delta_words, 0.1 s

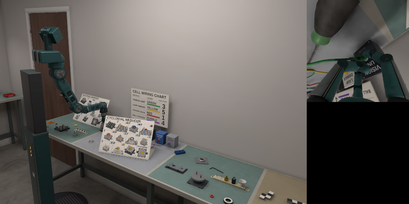R -365 895 2217, 48 78 39, 29 -57 77, 27, tips 0 22 125, 20 12 153, -17 10 153. Base. Camera 1805, 1 28 96, 100 -3 0

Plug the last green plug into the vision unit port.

R left 6 down 2 near 7 cw 3 open 1t500500500i500500500m499500500
